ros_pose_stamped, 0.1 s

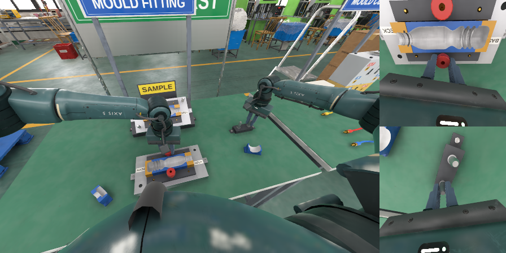R 487 -430 50, 2 0 -100, 86 51 1, 13. L 404 -2 65, 0 0 -100, 24 97 0, 27. Base. Head -14 46. Camera 108 -19 497, 68 -17 -72, -24 -97 0
right_pose: {position: {x: 0.4865, y: -0.4297, z: 0.0497}, orientation: {x: 0.494, y: 0.869, z: 0.004, w: 0.007}}
right_gripper: {position: 0.0133}
left_pose: {position: {x: 0.4043, y: -0.0019, z: 0.0654}, orientation: {x: -0.122, y: -0.993, z: 0.002, w: 0.001}}
left_gripper: {position: 0.0268}
base: {forward: 0.0000, left: 0.0000, turn_left: 0.000}
head: {pan: -0.242, tilt: 0.798}

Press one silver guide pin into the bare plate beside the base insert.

right_pose: {position: {x: 0.4866, y: -0.4299, z: 0.0496}, orientation: {x: 0.494, y: 0.869, z: 0.003, w: 0.008}}
right_gripper: {position: 0.0000}
left_pose: {position: {x: 0.4043, y: -0.0019, z: 0.0654}, orientation: {x: -0.118, y: -0.993, z: 0.003, w: 0.002}}
left_gripper: {position: 0.0161}
base: {forward: -0.0001, left: -0.0001, turn_left: 0.000}
